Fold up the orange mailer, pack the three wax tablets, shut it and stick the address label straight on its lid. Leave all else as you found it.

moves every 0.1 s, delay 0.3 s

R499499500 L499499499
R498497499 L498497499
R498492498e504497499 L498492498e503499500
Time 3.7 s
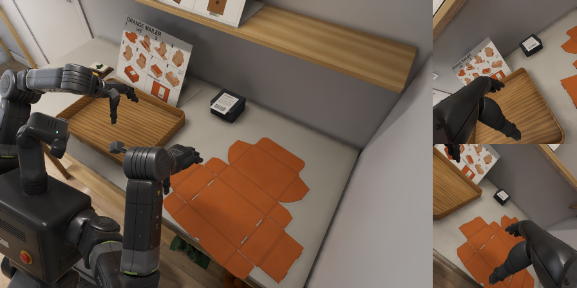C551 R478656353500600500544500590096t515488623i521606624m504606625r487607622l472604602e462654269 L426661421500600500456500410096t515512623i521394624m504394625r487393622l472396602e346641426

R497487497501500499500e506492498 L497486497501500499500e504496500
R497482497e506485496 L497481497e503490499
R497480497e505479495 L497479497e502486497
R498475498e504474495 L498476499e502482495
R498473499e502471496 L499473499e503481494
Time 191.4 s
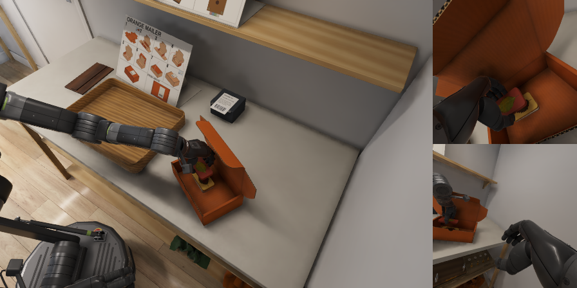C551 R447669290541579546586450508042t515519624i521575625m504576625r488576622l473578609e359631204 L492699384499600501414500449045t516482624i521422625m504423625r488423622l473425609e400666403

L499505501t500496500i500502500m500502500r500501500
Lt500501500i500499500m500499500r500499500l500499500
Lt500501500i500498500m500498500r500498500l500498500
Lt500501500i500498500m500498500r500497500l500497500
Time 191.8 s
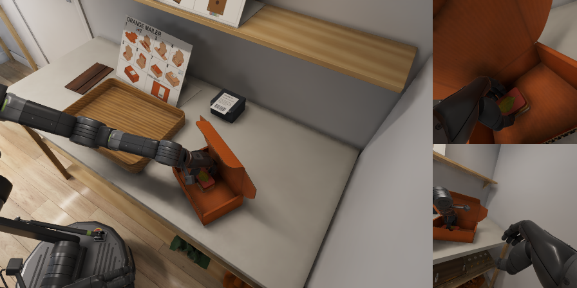C551 R447669291541579546586450508042t515519624i521575625m504576625r488576622l473578609e359631204 L493709383500600500413500451045t516483624i521422625m504423625r487424622l473425609e398668401

Lt500502500i500498500m500497500r500497500l500497500
Lt500506500i500495500m500494500r500493500l500493500
Lt500508500i500494500r500493500l500491500
Lt500506500i500496500
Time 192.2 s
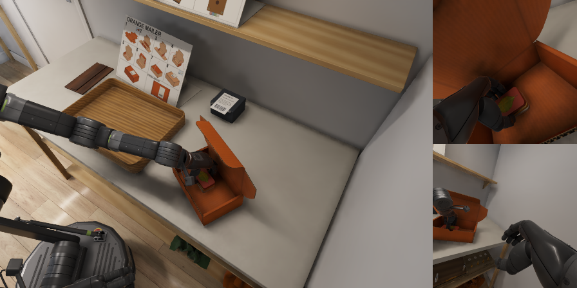C551 R447669290541579546586450508042t515519624i521575625m504576625r488576622l473578609e359631204 L493710383500600500413500451049t515485624i521420625m504421625r487422622l473423609e398668401

L499499501t500502500
L499497501l500498500
L499482501e504494504
L498465502e506491508
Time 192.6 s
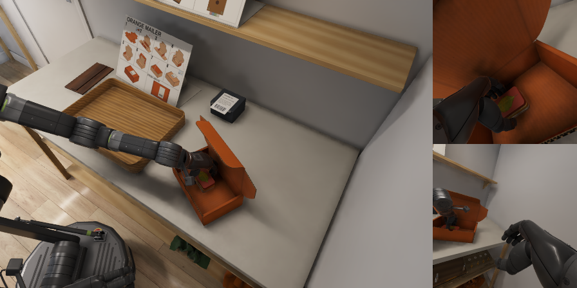C551 R447669291541579546586450508042t515519624i521575625m504576625r488576622l473578609e359631204 L493710383500600500413500451063t515492624i521415625m504415625r487414622l473413609e398668401

L489454507501500499500
L478455512501500498500r500501500l500501500
L467459516501501496500
L461466518499503495500t500498500i500502500m500502500r500502500l500502500
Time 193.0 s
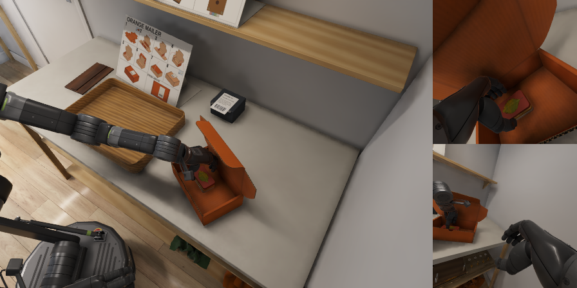C551 R447669290541579546586450508042t515519624i521575625m504576625r488576622l473578609e359631204 L493701384500600500413500450062t515492624i521415625m504415625r487414622l473412609e399666403

L461473516495508493500t500495500i500504500m500501500r500502500
L464475514492512491500t500498500i500503500m500502500l500502500
L465477511491514490500t500497500r500503500l500502500
L466478509491514490500t500492499i500504500m500503500r500504500l500504500e465511534
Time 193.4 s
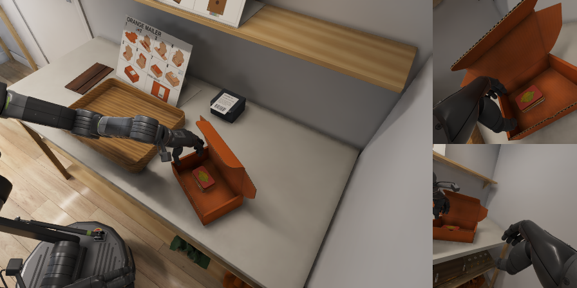C551 R447669291541579546586450508042t515519624i521575625m504576625r488576622l473578609e359631204 L480685390507600500412506453060t515491624i521415625m504416625r487415622l473413609e393671413

L468482507490514489500t500497500i500503500m500504500
L470485505490514489500t500496500i500503500m500502500r500504500l499503500
L473490502491514490500t499500500m500501500r500502500
L477493500492513491500t500498500i500501500
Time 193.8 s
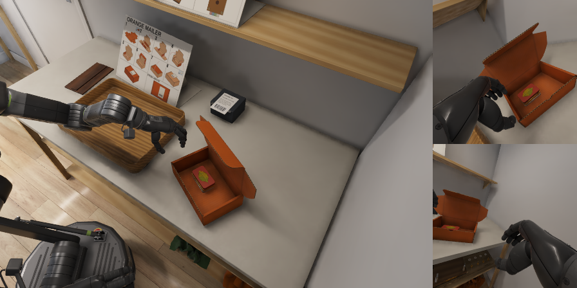C551 R447669290541579546586450508042t515519624i521575625m504576625r488576622l473578609e359631204 L466676393521597485406516470051t516485624i521420625m504418625r487419622l473417609e380677427

L485497499494509494500t500492499i500505500m500502500
L494498500t500499500i500501500m500500501
L499499500t500502500m500502500
L500500501499500500500
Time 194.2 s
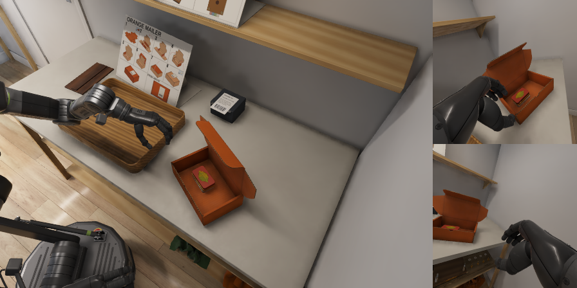C551 R447669291541579546586450508042t515519624i521575625m504576625r488576622l473578609e359631204 L456672393530590469405526485047t515483624i521422625m504420625r487421622l472419609e364680437

hold
hold
hold
L500499500
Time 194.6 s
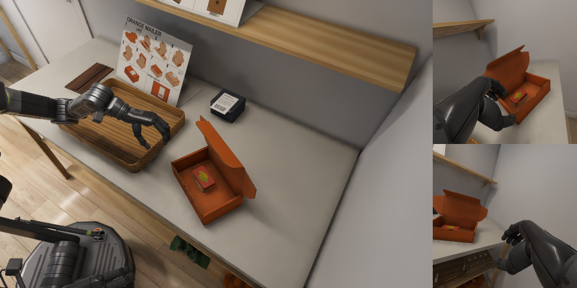C551 R447669291541579546586450508042t515519624i521575625m504576625r488576622l473578609e359631204 L455672392530589467405527486046t515483624i521422625m504422625r487421622l472419609e361681438

B502498503
B508492513
B518482527
B528473541
B536466553
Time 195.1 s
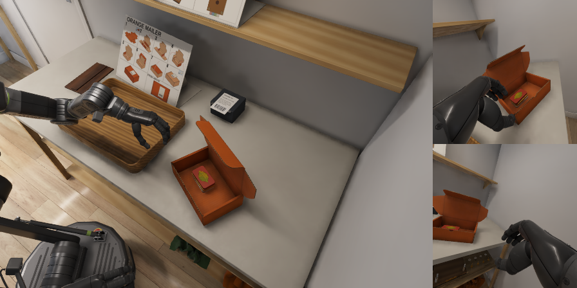C551 R447668291541579546586450509042t515519624i521575625m504576625r488576622l473578609e360631204 L455671393531589467405527485046t515483624i521422625m504422625r487421622l472419609e361681438

B542461562
B546457568
B548457570
B547458570
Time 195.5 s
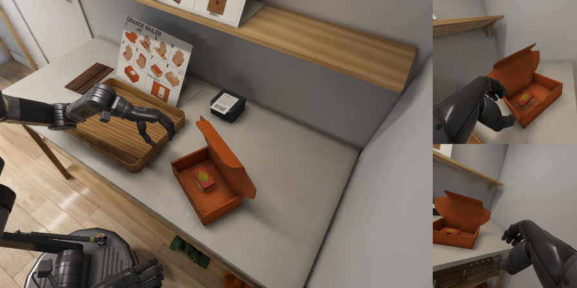C551 R465669295535579551584450519042t515519624i521575625m504576625r488576622l473578609e385631198 L460672397535589471407527473046t515483624i521422625m504422625r487421622l472419609e361681431

B545459567
B540463560
B533469549
B524477536
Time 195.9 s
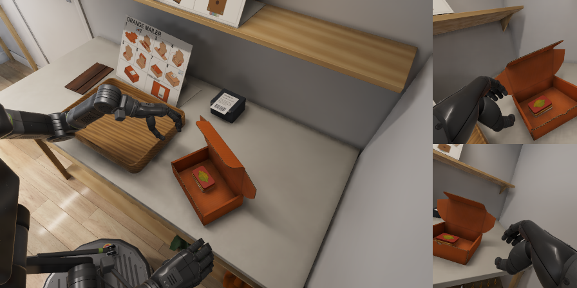C551 R492669306524579557579450536042t515519624i521575625m504576625r488576622l473578609e433631196 L466672405540589479415527455046t515483624i521422625m504422625r487421622l472419609e362681418

B515485523
hold
hold
hold
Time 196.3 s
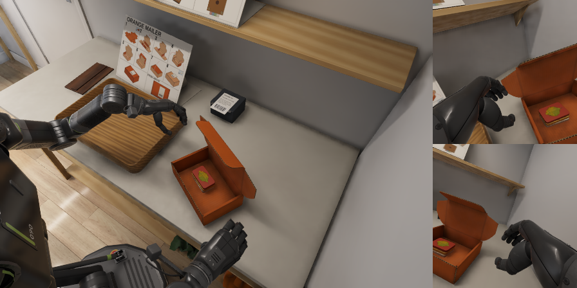C551 R509669317515579560573450546042t515519624i521575625m504576625r488576622l473578609e468631200 L470672411542589484421527444046t515483624i521422625m504422625r487421622l472419609e364681409

hold
hold
hold
hold
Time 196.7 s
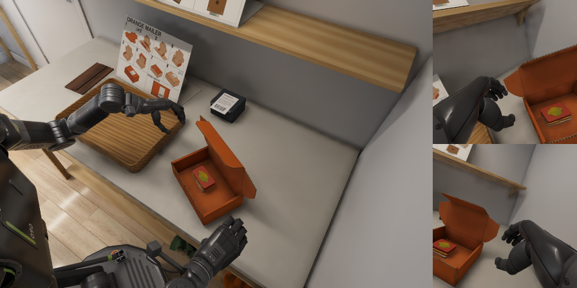C551 R508668318516579560573450547042t515519624i521575625m504576625r488576622l473578609e472631201 L469671412543589484422527444046t515483624i521422625m504422625r487421622l472419609e365681408

hold
R501499502501501500500 L500499502499500499500r500501500
R511499508505503504500 L506498510495497493500t500498500i500501500l500501500
R521499515510506507500 L512497519490494486500t500493500i500503500m500501500r500502500l500502500
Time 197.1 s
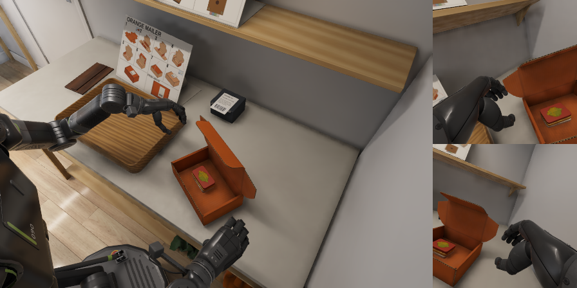C551 R509669317515579560573450547042t515519624i521575625m504576625r488576622l473578609e472631200 L470672412542589484422527444046t515483624i521422625m504422625r487421622l472419609e365681408

R527499519513508509500m500499500 L516496524487493483500t500499500i500501500m500500501
R528499519514509509500 L516496525487493483500t500495500i500503500m500502500r500502500l500502500
R528499519514509509500 L516496525487493482500t500502500i500501500
R527498519513508509500m500501500r500499500l500499500 L516496524487493482500t500498500m500501500r500502500l500502500
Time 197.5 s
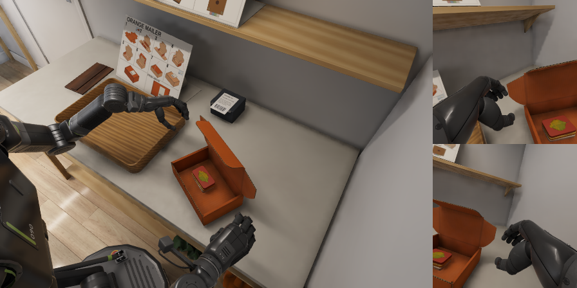C551 R515668322514573566579451538042t515519624i521575625m504576625r488576622l473578609e474634203 L473670416554581479429531437042t515480624i521424625m504422625r487423622l472421609e365683406

R527498519513508508500t500505500i500498500m499500500e508521522 L516496524487493482500t500493499i500504500m500502500
R527499519513509509500t500500501i499500500m500501500e508521524 L516496523487493483500t500500501i500500501m499500500
R525499518513508509500t500504500i500498500m500499500e505522524 L510498514492495490500t500503500m500502500
R523498517512507508500t500498500i500501500e504521524 L503499505497498496500i500499500
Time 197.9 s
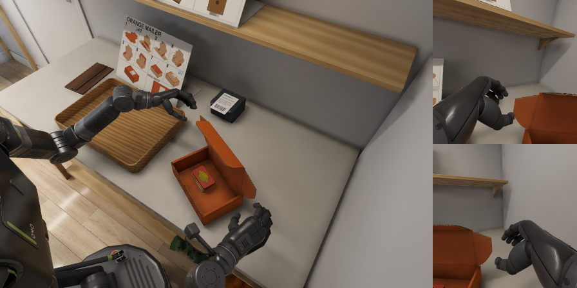C551 R527667330513561578588457519041t515519624i521575625m504575625r488575622l473577609e477644212 L481668426575560471444534425039t515479624i521425625m504424625r487425622l472423609e366687400

R515499511508505504500i501500500e502513516
R506499505503503502500i500501500e501507508 Lt500501500
Re500502502
hold
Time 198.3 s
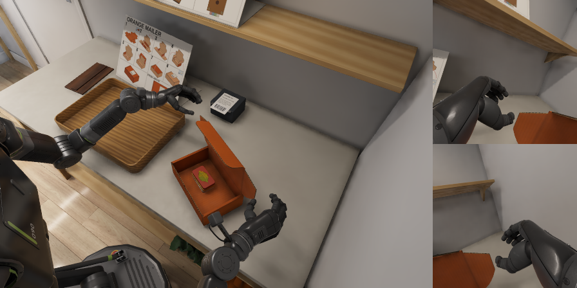C551 R538667338515548586594466502039t515521624i521574625m504574625r488575622l473577609e480653222 L485667432583547470452533419039t515480624i521426626m504426625r487425622l472423609e370689396

hold
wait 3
R498498500
L498499499
R498498499
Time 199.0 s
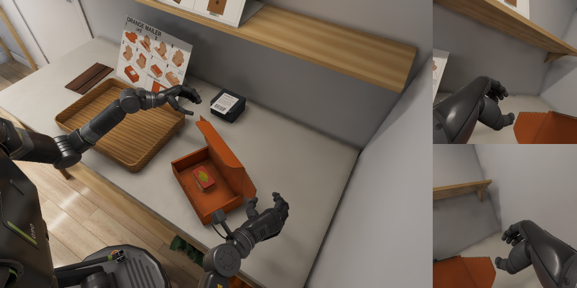C551 R538667339516547587594467500040t515519624i521575625m504574625r488575622l473577609e480654224 L485667431583547470452533419039t515481624i521426625m504426625r487425622l472423609e370689396

hold
hold
hold
R495501506t500502500r500497500l500497500 L502500494t500499500i500501500r500503500l500503500
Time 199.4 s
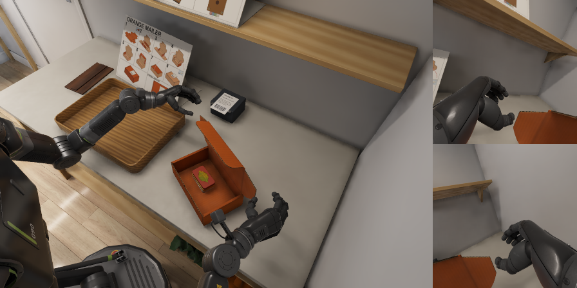C551 R538667339516548586594467500040t515519624i521575625m504574625r488575622l473577609e480654223 L485667431583547470452533419039t515481624i521426625m504426625r487425622l472423609e370689396

R491503513501500500500t500506499i500497500m500499500r500495500l500495500 L506502487t500495500i500503500m500501500r500505500l500505500
R489504516t500502500i500498500r500498500l500498500 L508504483t500499500i500502500m500502500r500502500l500502500
R491504515t500504500i500495500m500496500r500495500l500495500 L507504484t500496500i500505500m500505500r500505500l500505500
R490504515t500503500i500495500m500496500 L506503484t500497500m500505500
R489504515t500504500m500496500r500495500l500495500e501507512 L507503484i500505500m500505500r500506500l500505500
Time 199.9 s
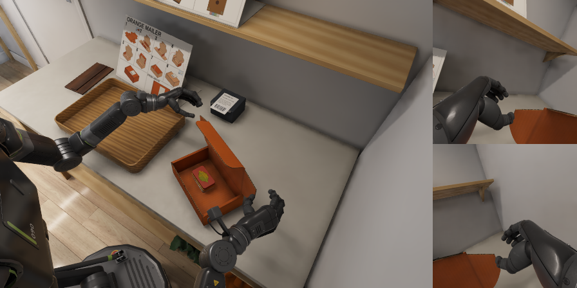C551 R536668342516547587595467500036t515522624i521573625m504574625r488571622l473573609e480656225 L487668428583547470452533419036t515478624i521428625m504426625r487429622l472427609e371690394

R489504515t500504500i500495500m500496500r500497500l500497500e501507512 L507503484t500496500i500504500m500505500
R490503514m500496500e500507512 L507503485
R494502509t500499500i500499500m500501500e499505508 L504501490t500499500i500501500m499500500
Rt500504499i500498499m500499500e500502503 Lt500496499i500503499m500501499
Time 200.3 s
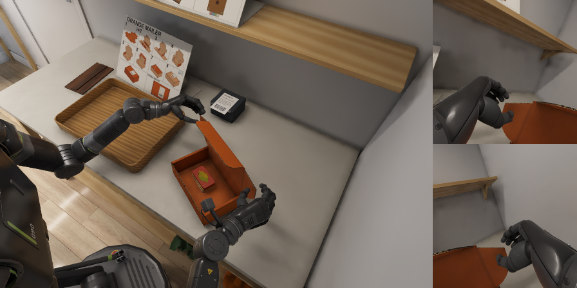C551 R532670348516547587594467500028t515526624i521568625m504569625r488567622l473569609e480660230 L490670421583547470452533419027t515475624i521433625m504432625r487434622l472431609e374692388

R499499500t500501500i500499500m500498500 Lt500499500i500501500m500501500
Rt500503500m500499500r500496500l500496500 Lt500498500i500501500m500501500r500504500l500505500
Rt500506499i500497500m500499500 Lt500495499i500503499m500502500r500505500l500506500
Rt500503500i500497500m500496500r500496500l500496500 Lt500497500i500504500m500504500r500505500l500504500
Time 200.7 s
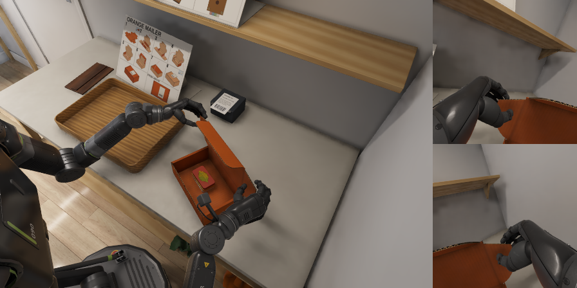C551 R530671351516547587595467500023t515528624i521565625m504568625r488565622l473568609e480662234 L492671418583547470452533419021t515472624i521436625m504435625r488435622l472432609e376693385

Rt500503500i500496500r500495500l500495500 Lt500497500m500504500r500506500l500506500
Ri500496500m500496500r500495500 Li500502501m500504500r500506499l500506500
Rt500502500i500496500m500496500r500495500l500495500 Lt500498501i500504500m500505500r500506499l500506500
Rt499503500i500496500m500496500r500495500l500495500 Lt499497501i500505500r500501499l500506500
